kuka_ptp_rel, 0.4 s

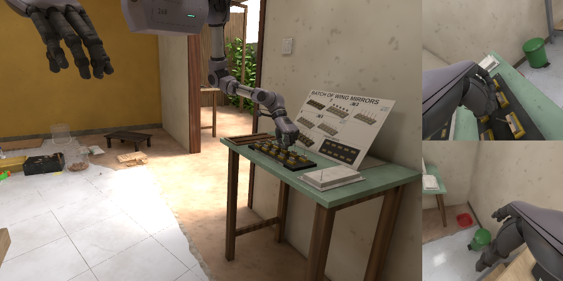R joints -24 96 92 -51 37 142, 455 -448 374, -8 16 -98, 93 37 -1, 96, tips 15 -12 123, 26 105 124, 5 106 125, -16 106 122, -40 102 103. L joints -18 15 101 32 -43 -27, 379 306 39, 9 -2 -100, -93 36 -10, 0, tips 15 -40 108, 21 -51 110, 5 -45 63, -12 -43 55, -28 -41 51. Torso joints 630. Base. Camera 914 -556 384, -72 62 -30, 65 76 1

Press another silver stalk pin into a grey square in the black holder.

R: PTP_REL {A1 0.19, A2 -0.15, A3 -0.04, A4 -0.27, A5 0.20, A6 0.15}
L: PTP_REL {A1 0.03, A2 -0.34, A3 -0.99, A4 0.29, A5 0.76, A6 -0.83}
L: SET_thumb({thumb_x 2.0, thumb_y -6.9, thumb_z -5.1})
L: SET_index({index_x 0.0, index_y 7.0, index_z -6.2})
